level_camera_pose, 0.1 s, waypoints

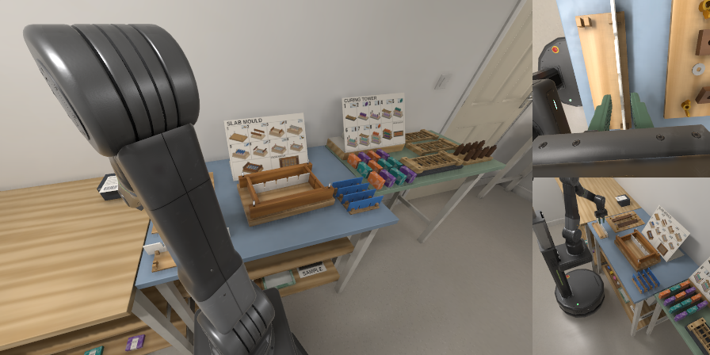R -271 547 401, 0 100 0, -26 0 96, 27. Base. Camera 1490, 0 62 78, 100 0 0
R432637350500600500474500596027 B500500500

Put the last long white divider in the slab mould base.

R432641350500600500474501596027
